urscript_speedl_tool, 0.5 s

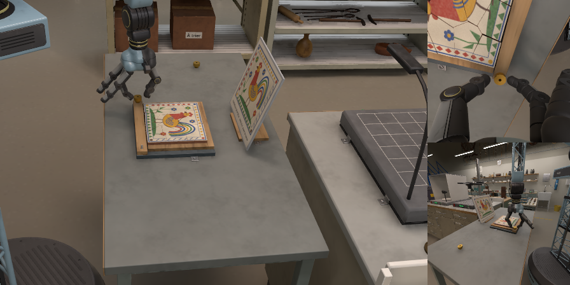R -190 945 1591, 0 100 0, -93 0 -37, 35, tips 0 -30 176, 30 124 158, 0 28 178, -30 125 156. Base. Camera 1013, 4 58 81, 100 -7 0

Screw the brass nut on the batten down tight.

speedl(in_tool([-0.002, 0.000, 0.001, -0.01, 0.00, -0.09]), a=5)
rq_move(195)
set_thumb([0.000, 0.000, 0.000])
set_index([0.000, 0.000, 0.000])
set_middle([0.000, 0.000, 0.000])
set_ring([0.000, 0.000, 0.000])
set_base([0.000, 0.000, 0.000])
